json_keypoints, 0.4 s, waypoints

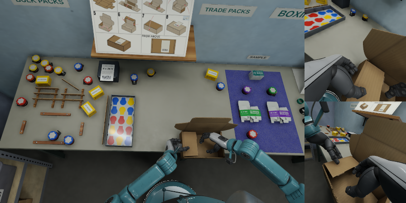R 380 -76 87, -21 35 -91, 86 51 0, 41, tips 15 19 125, 21 75 126, 4 76 126. L 389 38 64, 23 -82 -53, -58 -55 60, 53, tips 15 -12 125, 21 -80 126, 4 -80 125. Base. Camera 178 244 1095, 40 -4 -92, 2 -100 5
{"right": {"points": [405.0, -117.9, 196.7, 354.0, -91.4, 87.1, 406.7, -60.6, 87.0], "thumb": [15.0, 19.3, 124.5], "index": [21.0, 74.6, 125.5], "middle": [3.6, 76.2, 125.8]}, "left": {"points": [360.7, 136.2, 127.6, 367.9, 18.0, 86.3, 409.8, 58.2, 42.6], "thumb": [14.8, -12.4, 124.5], "index": [21.3, -79.7, 125.7], "middle": [4.0, -80.4, 125.1]}, "base": [0.0, 0.0, 0.000]}

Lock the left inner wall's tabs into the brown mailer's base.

{"right": {"points": [401.0, -99.9, 217.0, 357.7, -59.4, 108.4, 415.8, -44.5, 107.4], "thumb": [14.7, 19.0, 124.5], "index": [21.0, 73.7, 125.5], "middle": [4.4, 74.5, 125.0]}, "left": {"points": [360.6, 136.3, 125.1, 368.2, 19.2, 82.2, 408.4, 57.6, 40.7], "thumb": [13.0, -16.1, 124.5], "index": [21.2, -79.9, 125.8], "middle": [4.1, -80.8, 125.3]}}
